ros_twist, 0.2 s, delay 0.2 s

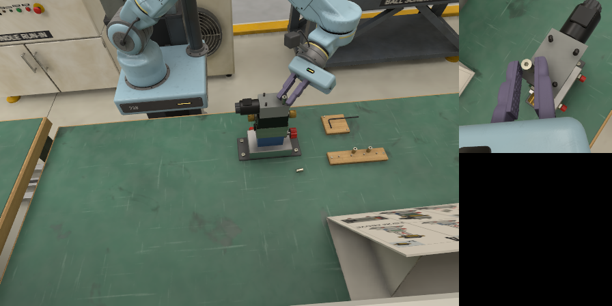R 430 416 213, 56 -65 -51, -76 -66 1, 15. Base. Camera 873 287 654, -56 -1 -83, 6 100 -5

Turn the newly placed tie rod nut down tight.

twist: {linear: {x: 0.012, y: -0.011, z: 0.012}, angular: {x: 0.96, y: 1.20, z: 0.58}}
gripper: {position: 0.015}
cmd_vel: {linear: {x: 0.000, y: 0.000}, angular: {z: 0.00}}
